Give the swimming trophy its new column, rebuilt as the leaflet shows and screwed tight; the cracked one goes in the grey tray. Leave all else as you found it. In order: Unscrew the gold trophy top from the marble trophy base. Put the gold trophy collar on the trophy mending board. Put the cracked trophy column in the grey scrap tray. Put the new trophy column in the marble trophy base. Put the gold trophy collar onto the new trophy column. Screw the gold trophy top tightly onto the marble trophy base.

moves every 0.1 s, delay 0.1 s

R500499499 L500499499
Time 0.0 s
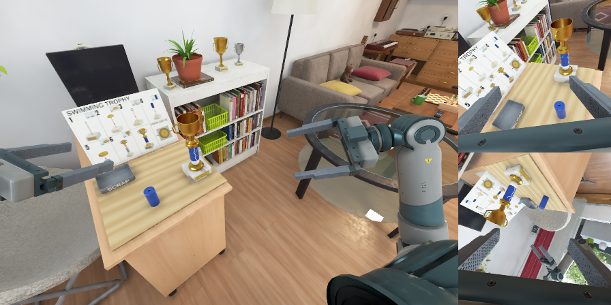C541 R544582341408538514497527404128e626626288 L410578335525548584592514465128e362616242

R497499500499501499500 L502502501
R494498502496502498500 L504506504499502500500
R486497507492503496500 L510514510499504500500
R478496511487505494500 L515523517497506500500
R472496515483507491500 L522533525496508500500
R469495517482509490500 L527540530496509500500
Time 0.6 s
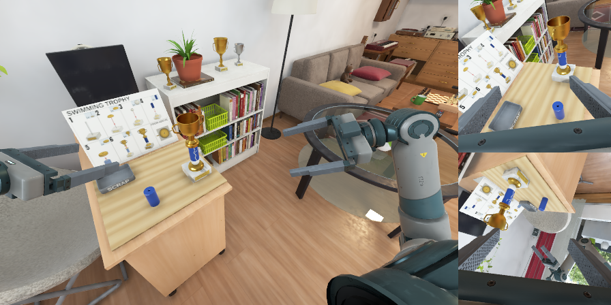C541 R540582343410542513495520402128e629621293 L412582338528549583591514461128e364618243

R468495518481511490500 L529544533496510500500
R468495517481512490500 L531546533495511500500
R469495517482512490500 L529544532495511500500
R472495516484511491500 L527541530496510500500
R473495516486511491500 L526539529496509500500
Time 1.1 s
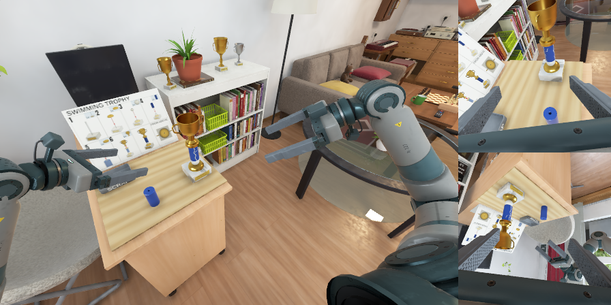C541 R527580351420559511482495402128e635597310 L424600351539555574584510447128e373625249

R472496516486512491500e466481549 L527540530496509500500e524510519
R470495516485513491500e455486552 L528542532495510500500e525508522
R468496517484514490500e448489552 L529544533495511500500e526507524
R468496518485515489500 L529545534495511500500
R468496518485516489500 L530545533495511500500
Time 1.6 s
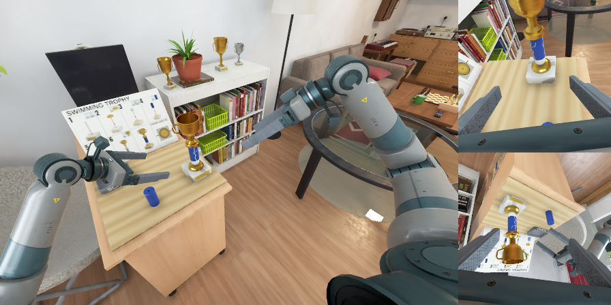C541 R515579358430571510464477410128e622587330 L435618365549559564576506435128e382628257

R468496517486516489500 L529544533496510500500
R468496517487516489500e450479536 L528541530496510500500
R468496518488517489500e454471532 L524536527497509500500
R468497518488517489500e458465528 L518528520497507500500
R469497518488518489500e462460524 L512518513
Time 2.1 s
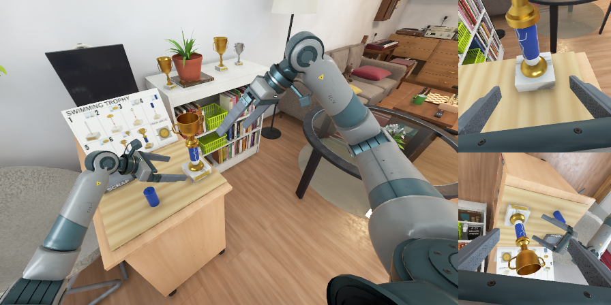C541 R502578365445583508440467427128e601579346 L448636378558563551565501424128e392628267

R469497517489518488500e464456521 L506509506
R469497518490518488500e460457519 L502503502
R469497518491518488500e461459516 L500500500500500500500
R469498518491519489500e457462514
R469498519492519489500e456460511 Le500499502
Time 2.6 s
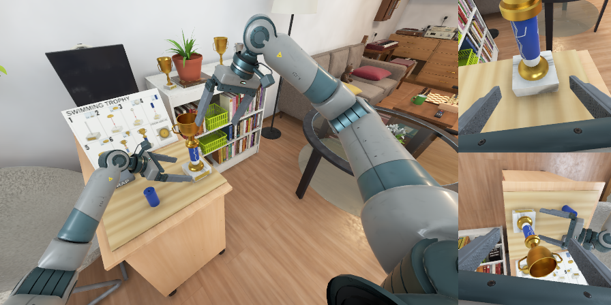C541 R490578374462592505419469450128e585562355 L451641382560564548562500422128e395627271

R469498518493520488500e452461509
R469498518494520488500e452460506
R469498518495520488500e450461503
R470498519495520488500e447461500
R470499519496520488500e442465498
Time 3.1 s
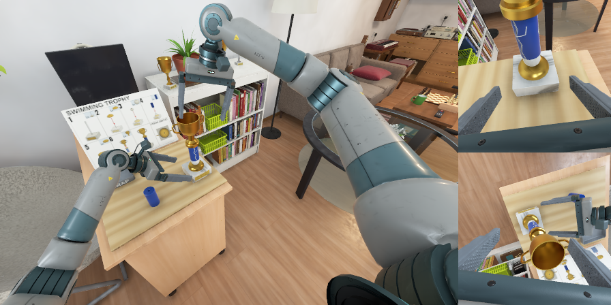C541 R477578382480598502404481479128e566545359 L451641382560564548562500422128e395627271

R470499519497520488500e440466494
R471499518498518489500e440472492
R477499514499515491500e449479491
R484499510500511493500e459491493
R492499505e475497496
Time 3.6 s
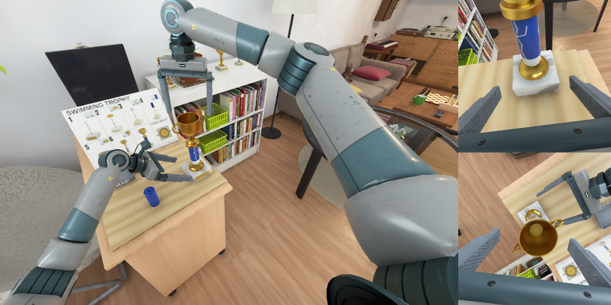C541 R465578390497600500400497506128e543531356 L451641382560564548562500422128e396627271

hold
hold
hold
hold
hold
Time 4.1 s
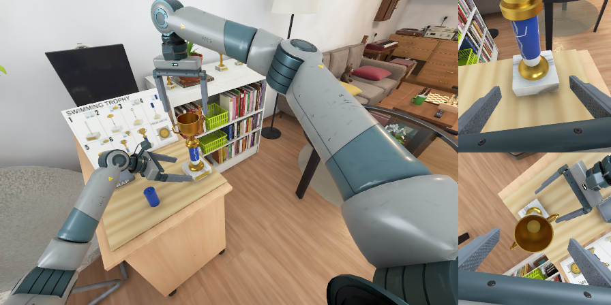C541 R463578391500600500401500511128e538530355 L451641382560564548562500422128e396627271

hold
R501499498 L501498498
hold
hold
R500499498
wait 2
R501499499500500500482 L501499500
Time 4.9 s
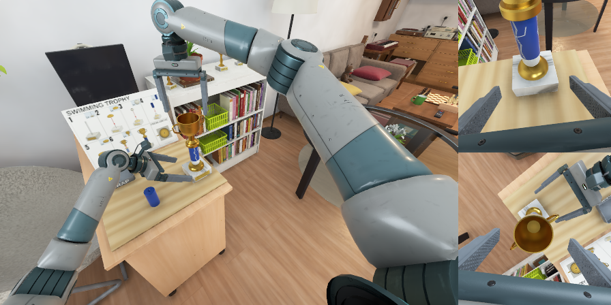C541 R463578391500600500401500511128e538530355 L451641381560564548562500422128e396627271

R501503499 L504502502
R501509499 L508507505
R501518499499501500500 L514514510
R501525499 L519519514500500501500
R502524499 L523522517
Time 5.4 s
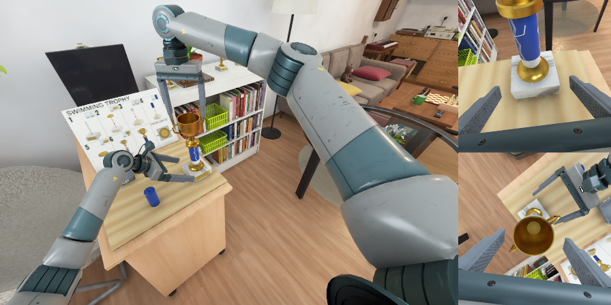C541 R463581391500600500401500512110e538532356 L454644384560564548562500422128e397627272

R502520499 L524522517
R501511499 L520519515e523502512
L516515511
L509509506
hold
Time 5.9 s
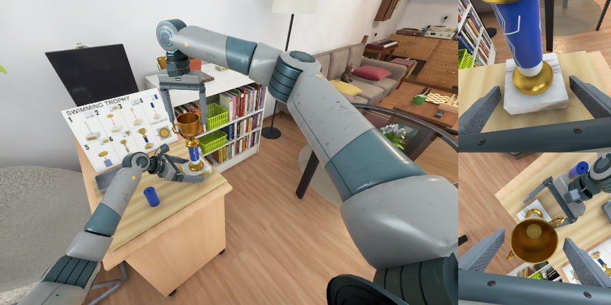C541 R463588391500600499401500512110e539536357 L462652390560564547562500421128e406628276

hold
L500499499500500500460
L500499499500500500460
L500498499500500500460
L500498499500500500460
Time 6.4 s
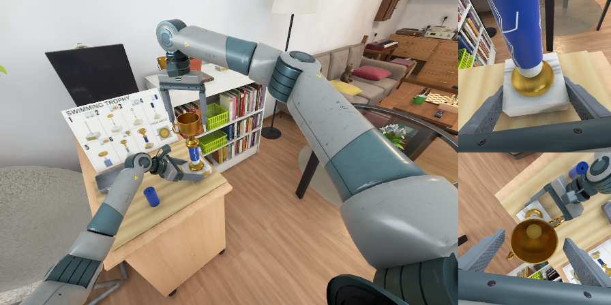C541 R463588391500600499401500512110e540536357 L463653391560565547562500422100e407628277

R501499499500500500460 L501498499500500500490
R501499498500500500460 L501498499500500500490
R501499498500500500460 L501498499500500500490
R500499498500500501490
R500499498500500500490
R500499499500500500490
hold
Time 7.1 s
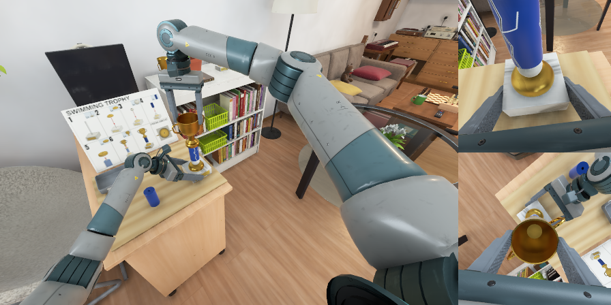C541 R464588391500600499401500512081e540536357 L463653390560565547562500422100e407628277

hold
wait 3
R500499498500492501500
R500499498500482501500
R500499498500463501500
R500499498501447501500
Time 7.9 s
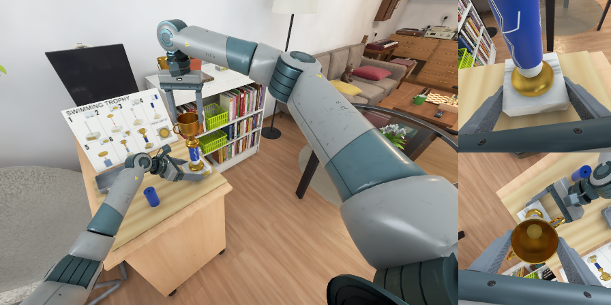C541 R464588391500600499400500501080e540536357 L463653391560565548562500422100e407629277

R499499498501435501500
R499499498500431501500
R499499498500430502500
R499499498500430502500
R499499498500430502500
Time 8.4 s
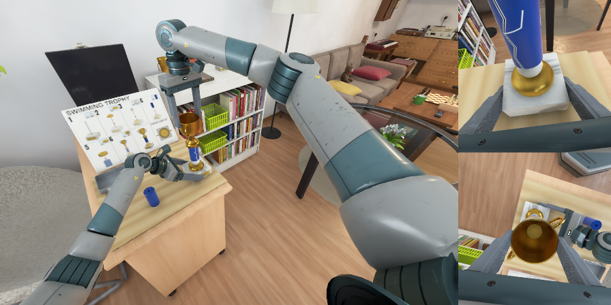C541 R464588391501600500431500428080e539537357 L463653390560565548562500422100e407628276

R499499498500430502500
R499499498499430502500
R499499498499430502500
R499499498499430501500
R499499498499430501500
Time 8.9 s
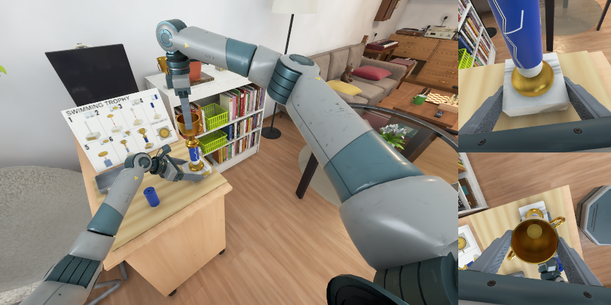C541 R464588391501600500523500403081e539538357 L462653390560565547562500422100e407628277

R499499498499430501500
R499499498499430501500
R500499498499430501500
R500499498500430501500
R500499498500430501500
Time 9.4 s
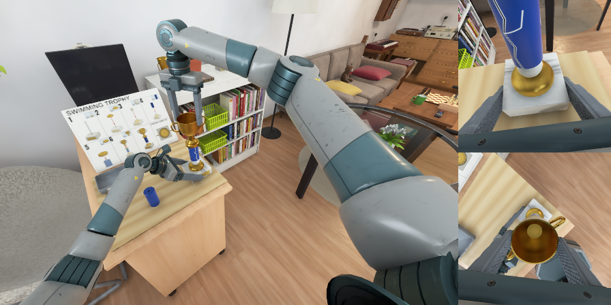C541 R464588391500600500595500467081e539539357 L463653390560565547562500422100e407628277

R499499498500430501500
R499499498500430501500
R499499498500432501500
R499499498500444501500
R500499498500459501522
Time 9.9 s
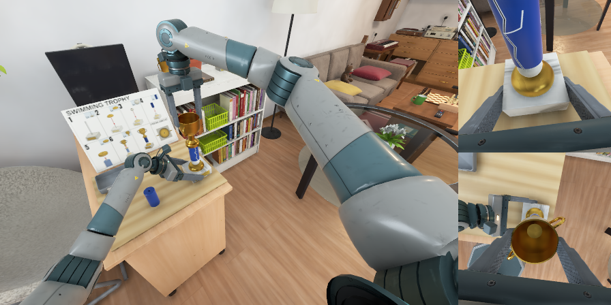C541 R464588391501600500573500569080e539539357 L463653390560565547562500422100e407628277

R500499498500477501500
R500499498500489501500
hold
hold
hold
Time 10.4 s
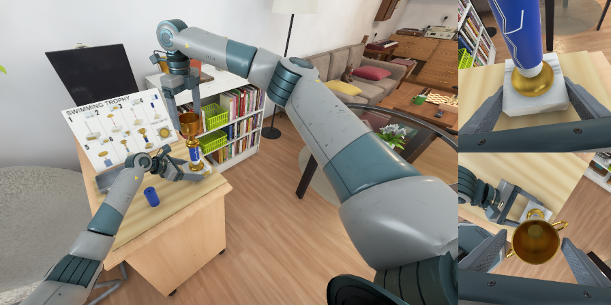C541 R463588391500600500550500586102e539539357 L463653390560565547562500422100e407628277

R501490499500508500500
R502483499500517500500e496483497
R501482499500536500500e496479496
R501489499500553500500e497483497
R501495499499566500500
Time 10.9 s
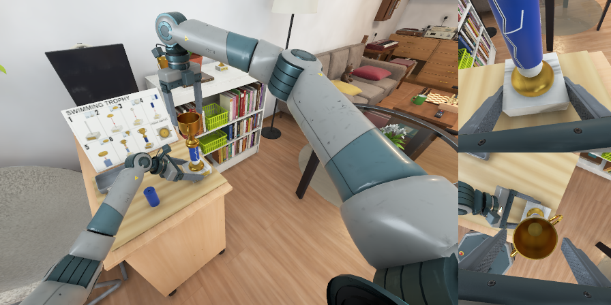C541 R464584391500600500570500572102e540535357 L463653391560565547562500422100e407628277

R501498499499571500500
R501499499499572499500
R501499498499572499500
R500499498500572499500
R500499498500572500500
